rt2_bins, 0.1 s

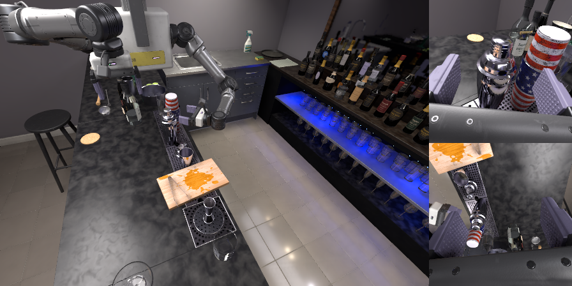R 613 -134 1470, 0 0 -100, 0 -100 0, 94. L 402 115 1201, -63 -78 0, -78 63 0, 94. Base. Camera 1200 -105 1745, -67 33 -67, 40 91 5

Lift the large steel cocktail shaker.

0 128 128 128 128 128 128 81 127 125 117 128 128 125 0 128 128 128
